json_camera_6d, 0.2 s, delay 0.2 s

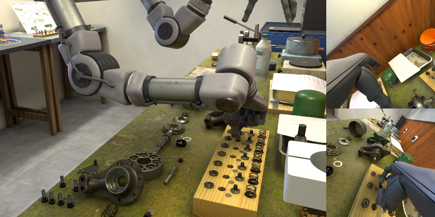R 185 66 795, -1 94 35, 53 -29 79, 3, tips 15 35 108, 22 63 109, 5 44 70, -11 41 62, -27 38 56. L 286 -247 891, 0 94 35, -93 -13 34, 96, tips 15 12 123, 26 -105 124, 5 -106 125, -16 -106 122, -40 -102 103. Base. Camera 405, 0 -94 -35
{"right": {"position": [0.185, 0.066, 0.795], "rotation": [-0.845, -0.194, 0.499, 0.535, -0.294, 0.792], "gripper": 0.003, "thumb": [0.015, 0.035, 0.108], "index": [0.022, 0.063, 0.109], "middle": [0.005, 0.044, 0.070], "ring": [-0.011, 0.041, 0.062], "little": [-0.027, 0.038, 0.056]}, "left": {"position": [0.286, -0.247, 0.891], "rotation": [-0.365, 0.327, -0.871, -0.931, -0.131, 0.341], "gripper": 0.096, "thumb": [0.015, 0.012, 0.123], "index": [0.026, -0.105, 0.124], "middle": [0.005, -0.106, 0.125], "ring": [-0.016, -0.106, 0.122], "little": [-0.040, -0.102, 0.103]}, "base": [0.000, 0.000, 0.000]}

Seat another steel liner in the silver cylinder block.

{"right": {"position": [0.116, 0.060, 0.761], "rotation": [-0.706, -0.287, 0.647, 0.701, -0.154, 0.696], "gripper": 0.000, "thumb": [0.016, 0.043, 0.105], "index": [0.021, 0.055, 0.106], "middle": [0.005, 0.044, 0.067], "ring": [-0.011, 0.042, 0.060], "little": [-0.027, 0.039, 0.054]}, "left": {"position": [0.285, -0.247, 0.891], "rotation": [-0.366, 0.328, -0.871, -0.931, -0.131, 0.341], "gripper": 0.096, "thumb": [0.015, 0.012, 0.123], "index": [0.026, -0.105, 0.124], "middle": [0.005, -0.106, 0.125], "ring": [-0.016, -0.106, 0.122], "little": [-0.040, -0.102, 0.103]}, "base": [0.000, 0.000, 0.000]}
